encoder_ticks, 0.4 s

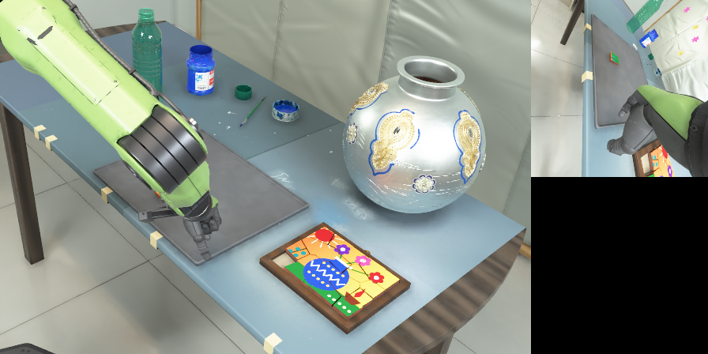R joints -55 66 110 -19 35, 253 -414 55, 5 -29 -96, 90 42 -8, 31, tips 15 15 124, 15 79 126, 6 43 74, -10 40 66. Torso joints 774. Base. Camera -647 -832 932, 77 26 -58, 37 -92 8
1425,2795,3303,1834,2446,31,15,15,124,15,79,126,6,43,74,-10,40,66,774,0,0,2048

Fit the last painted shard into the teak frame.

1421,2762,3321,1828,2385,32,15,15,124,15,80,126,6,43,74,-10,40,65,774,0,0,2048
